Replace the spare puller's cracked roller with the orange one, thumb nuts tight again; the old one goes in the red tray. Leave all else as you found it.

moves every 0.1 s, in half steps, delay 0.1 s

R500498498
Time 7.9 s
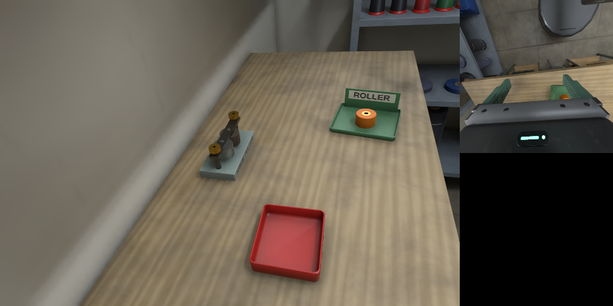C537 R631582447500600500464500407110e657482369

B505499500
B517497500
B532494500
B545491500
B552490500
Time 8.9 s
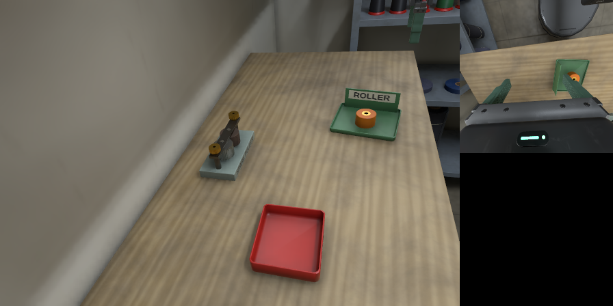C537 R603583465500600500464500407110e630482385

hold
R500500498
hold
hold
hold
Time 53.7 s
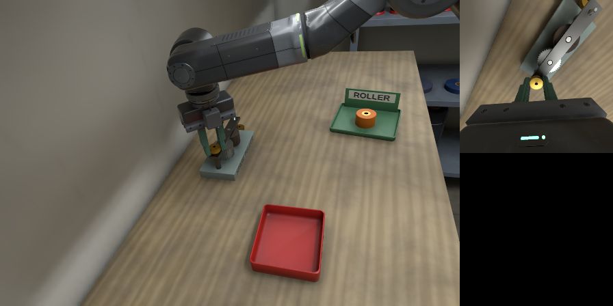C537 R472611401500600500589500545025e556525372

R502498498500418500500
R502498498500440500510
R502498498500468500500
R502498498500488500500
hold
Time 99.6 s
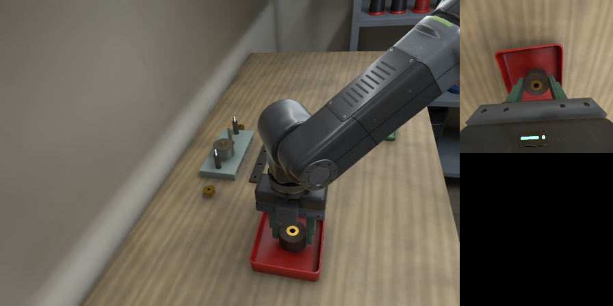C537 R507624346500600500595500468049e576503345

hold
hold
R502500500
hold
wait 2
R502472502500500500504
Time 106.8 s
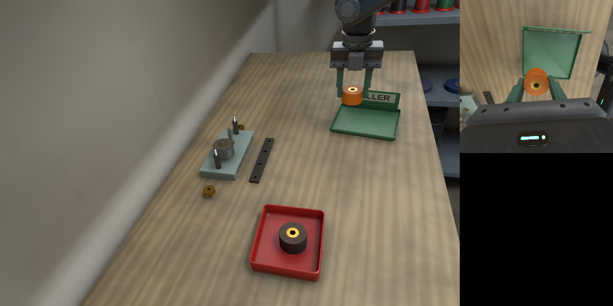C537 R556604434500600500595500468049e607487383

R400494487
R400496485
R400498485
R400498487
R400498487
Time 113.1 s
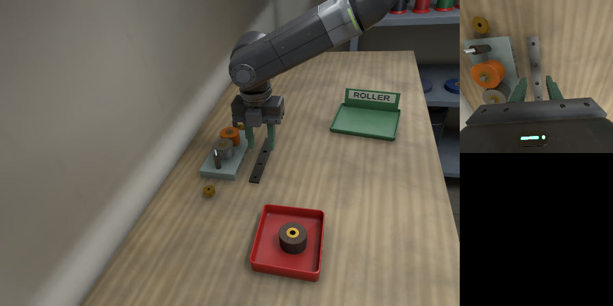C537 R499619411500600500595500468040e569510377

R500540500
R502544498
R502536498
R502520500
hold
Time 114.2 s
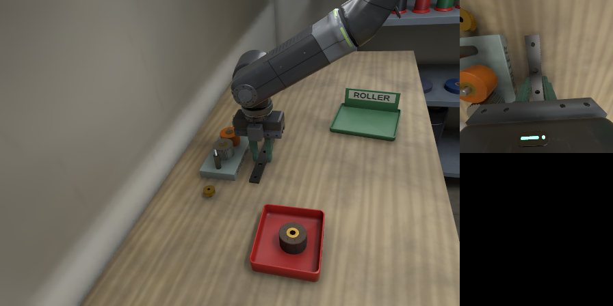C537 R498629411500600500595500468023e565514378

hold
R500474500
R500448500
R500422500
R492408502
R468412512
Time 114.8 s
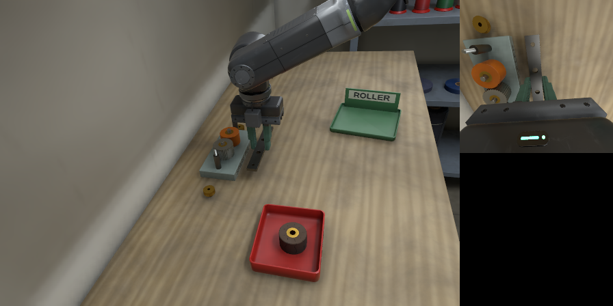C537 R498617411500600500595500468023e569510377

R442430520
R426462527
R424488529
R440506523
R462512514
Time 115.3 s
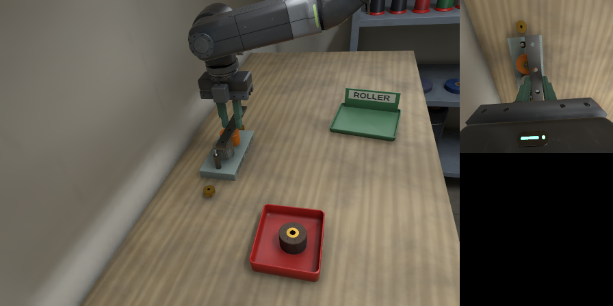C537 R481605417501600500595499468023e563517380

R484508506
hold
hold
R502500498
R502504498
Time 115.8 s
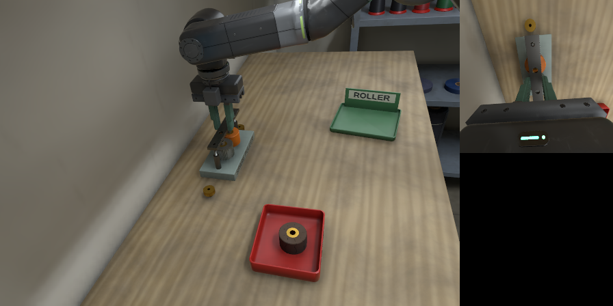C537 R477607418500600500595500468023e559523381

R502510498
R502512500
R502514500
R502514500
R502514500
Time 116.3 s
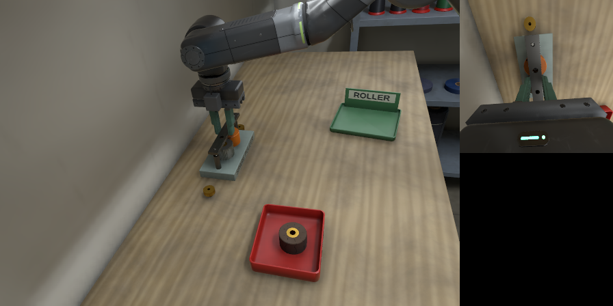C537 R477611418500600500595500468023e558524381

R502512500
R502506500
hold
hold
R502498500500500502519
hold
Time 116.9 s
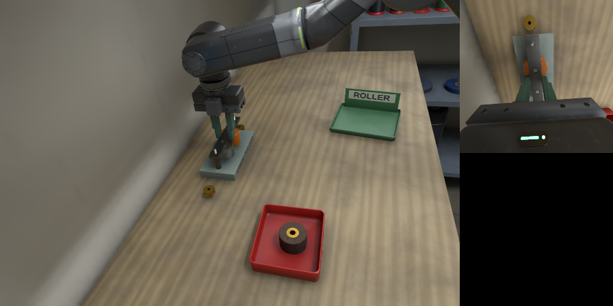C537 R477613418500600500595500468023e557525381

R502498500500500500500
hold
hold
hold
hold
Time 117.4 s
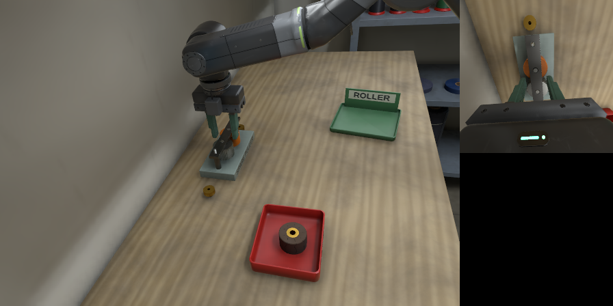C537 R477613418500600500595500468042e557525381

hold
R502478498500498500500
R500460492500494500500
R492458470500482500500
R484472446500472500500
R477484432500466500500
R477494428500466500500
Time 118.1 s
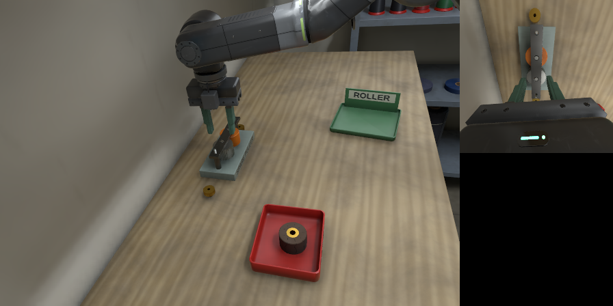C537 R475606412500600500598500480042e558523378

R477498428500466500500
R477500428500466500500
R477506430500466500500
R477518434500468500500
R484538450500468502500
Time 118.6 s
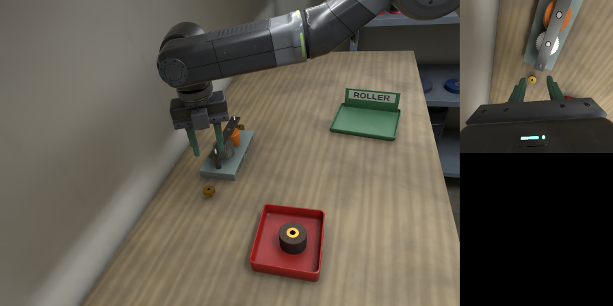C537 R469606392500600500599500512042e555525368

R492554470498468502500
R498556488498472500500
R500546496500478500500
R502524500
hold
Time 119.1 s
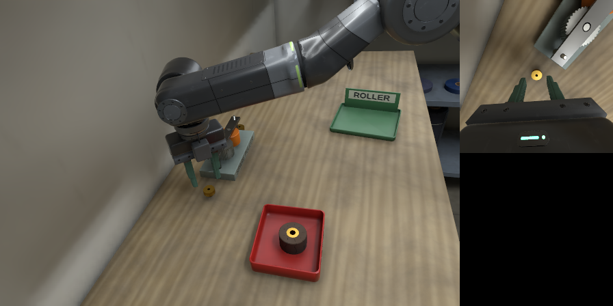C537 R466619385500600500592500538042e551530364

R502498502
hold
R502502500
R502516500
R504530502500498500500
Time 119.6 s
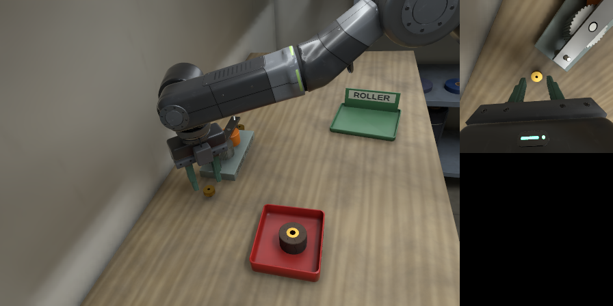C537 R466621385500600500592500539042e551531364

R504536502
R502530502
R502518500
hold
hold
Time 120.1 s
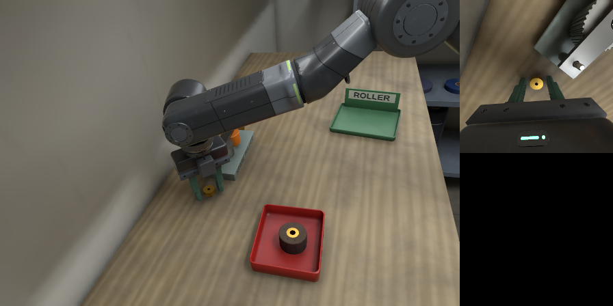C537 R466628385500600500592500540042e549534364

R502496500500500500460
R502498500500500500460
R502498500500500500460
hold
hold
R502498502500500502472
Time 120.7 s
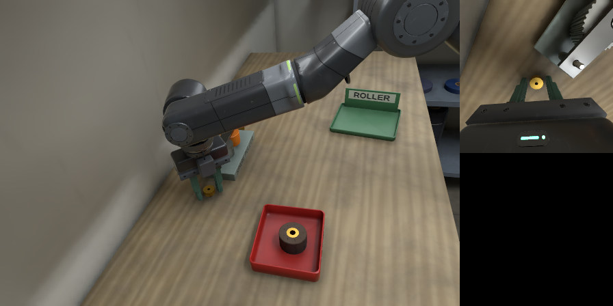C537 R466628385500600500592500540028e549534364

hold
hold
hold
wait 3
R502476500500496500500
R502452500500488500500
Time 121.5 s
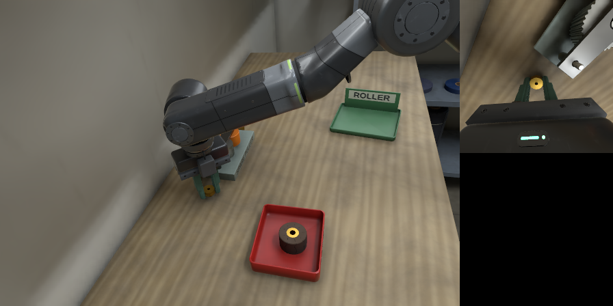C537 R466628385500600500592500540025e549534364

R504428502500478500500
R504418506500470500500
R508416520500466500500
R514426536500466498500
R522454556500466498500
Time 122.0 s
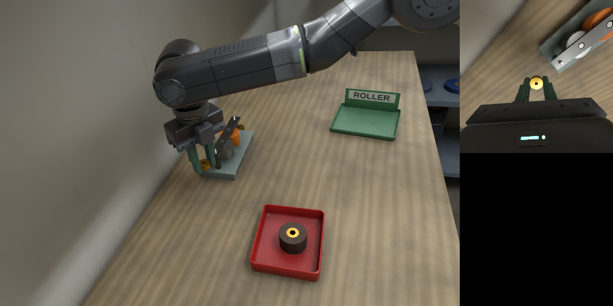C537 R467608388499600501579500561025e554526365

R527480566500468500500
R522502556500476500500
R516512538500484500500
R508510518500492500500
hold
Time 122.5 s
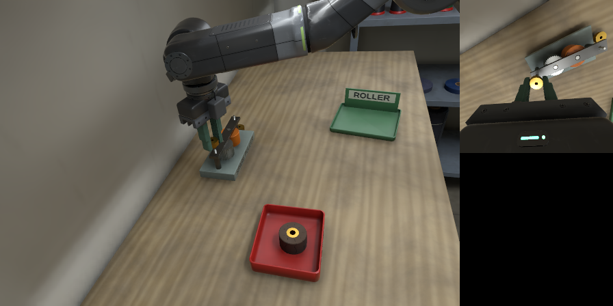C537 R472606401500600500563500578025e557523372

hold
R502502498
R502506498
R504510500
R504510500
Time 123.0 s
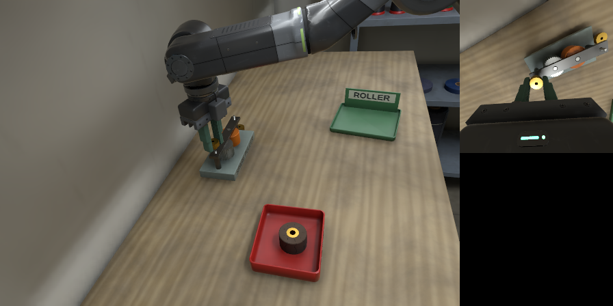C537 R472607401500600500563500578025e556524372

R502512500
R502510500
R502506500
hold
hold
R502500500500544500500
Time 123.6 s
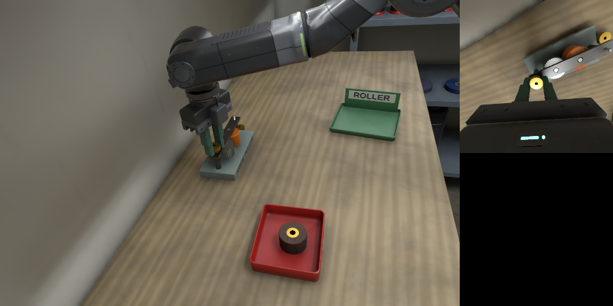C537 R472610401500600500563500578025e556524372

R502500500500588500500
R502500500500604502500
R502500500500606502500
R502500500500608500500
R502500500500608500500
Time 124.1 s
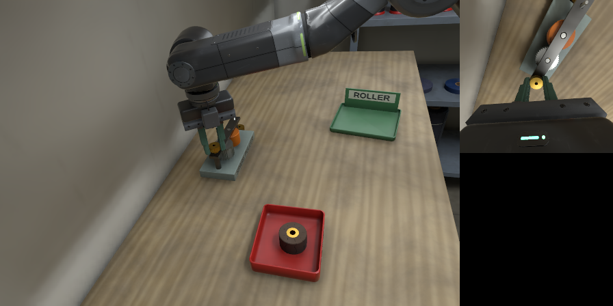C537 R472610401500600500599500517025e556524372

R502500500500606502500
R504500500500606502500
R504500500500606502500
R504498500500606500500
R504498500500608500500
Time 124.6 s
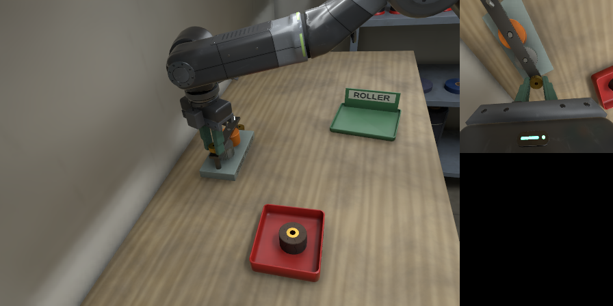C537 R471610401500600500567500426025e556524372

R504498500500608502500
R504498500500606502500
R504498500500606500500
R504498500500608500500
R504498500500608500500
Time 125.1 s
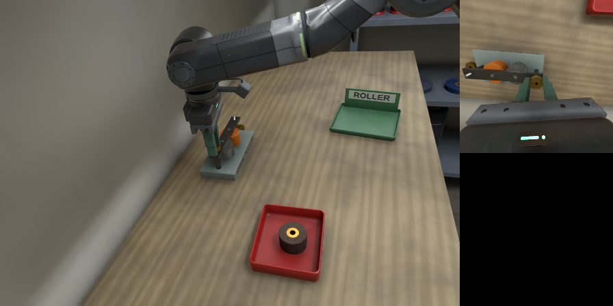C537 R471610401500600500474500404025e556524372

R504498498498606500500
R504498498500606500500
R504498498500606500500
R504498498500606502500
R502498498500608502500
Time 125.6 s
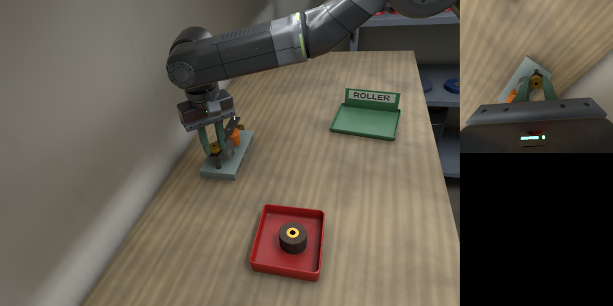C537 R471610401500600500404500471025e556525372

R502498498500608502500
R502498498498606502500
R502498498498606502500
R502496498500608502500
R502496498500604502500
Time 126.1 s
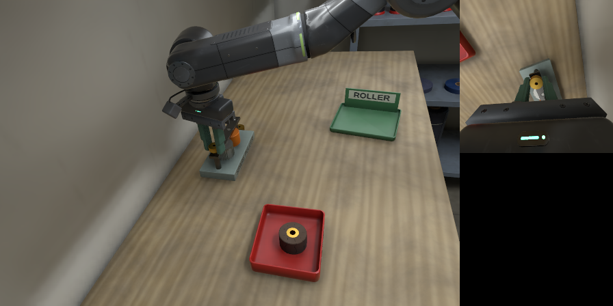C537 R472610401500600500424500565025e556525372

R502496500500586502500
R502496500500564500510
R500496500500536500500
hold
hold
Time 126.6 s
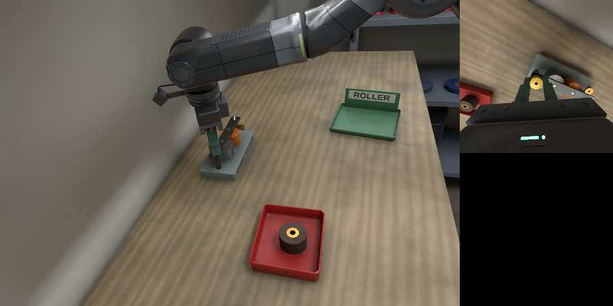C537 R472610401501600500483500599025e556525372

R502498500
hold
hold
R502498500500454500500
R502498500500408500500
R502500500500390500500
